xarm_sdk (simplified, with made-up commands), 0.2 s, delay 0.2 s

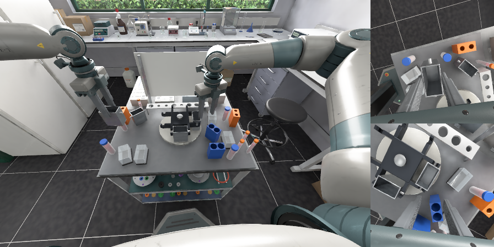R 563 -176 171, 1 0 -100, 29 -96 0, 56. L 575 261 234, -1 0 -100, 98 -20 0, 43. Base. Camera 133 -9 600, 66 -9 -75, -14 -99 0
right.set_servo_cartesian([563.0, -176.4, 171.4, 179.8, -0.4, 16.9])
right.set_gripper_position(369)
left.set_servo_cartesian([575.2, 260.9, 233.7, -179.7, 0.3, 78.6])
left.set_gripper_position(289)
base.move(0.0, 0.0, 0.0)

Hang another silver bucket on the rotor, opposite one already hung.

right.set_servo_cartesian([519.9, -213.0, 146.0, 180.0, -0.2, 33.1])
left.set_servo_cartesian([620.6, 157.3, 246.5, -180.0, 0.6, 80.3])
left.set_gripper_position(222)
base.move(0.1, 0.1, 0.0)
